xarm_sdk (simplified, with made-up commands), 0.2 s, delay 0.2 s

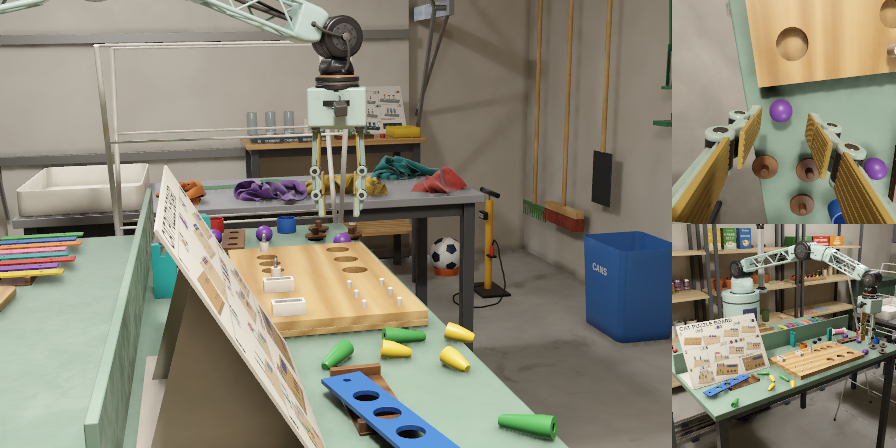R 1097 188 100, 0 0 -100, -97 26 0, 58. Base. Camera 782 -1412 396, 18 96 -20, 98 -19 -2
arm.set_servo_cartesian([1097.4, 188.1, 99.9, 179.8, -0.2, -104.8])
arm.set_gripper_position(281)
base.move(0.0, 0.0, 0.0)

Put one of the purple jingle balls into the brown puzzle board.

arm.set_servo_cartesian([1102.2, 186.5, 81.8, 180.2, 0.0, -104.8])
arm.set_gripper_position(252)
